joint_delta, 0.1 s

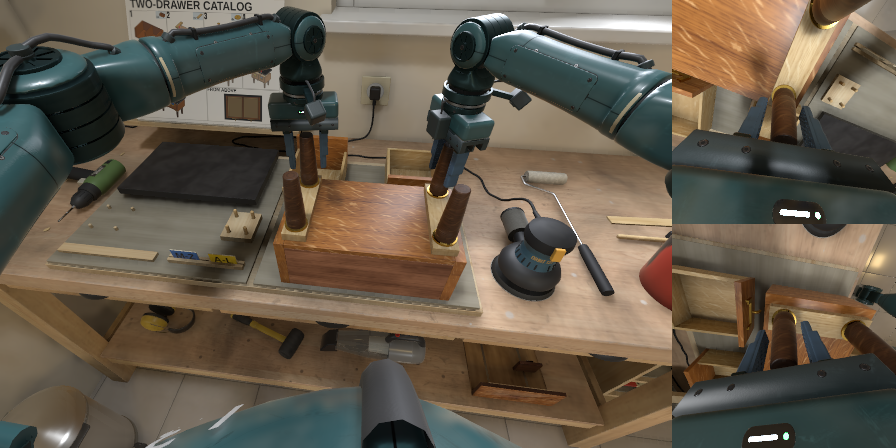R joints 92 15 -88 54 90 -93 107, 600 -117 207, 0 0 -100, -92 -38 0, 46. L joints 95 17 -95 56 96 -90 -130, 598 132 208, 0 0 -100, -20 98 0, 46. Torso joints 490. Base. Head 8 45. Camera 110 11 540, 70 10 -71, 14 -99 0

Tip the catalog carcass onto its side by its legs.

R503501489500510507219500 L497501500501498502640500 E501500
